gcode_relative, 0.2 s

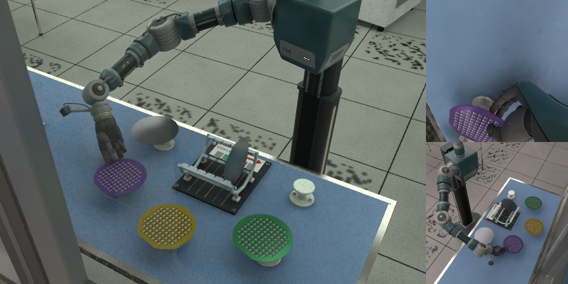R 679 -194 56, 32 94 -14, -5 -13 -99, 16, tips 15 31 124, 23 63 126, 6 62 125, -10 40 66, -22 39 59. Base. Camera 1197 742 981, -54 -55 -64, -71 70 0

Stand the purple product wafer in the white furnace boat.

G91 G1 X0.0 Y0.0 Z0.0 A0.0 B0.0 C0.0 S15.2
M100 (thumb) 0.0 1.0 0.0
M100 (index) 0.5 -1.5 0.0
M100 (middle) 0.0 -1.5 0.0
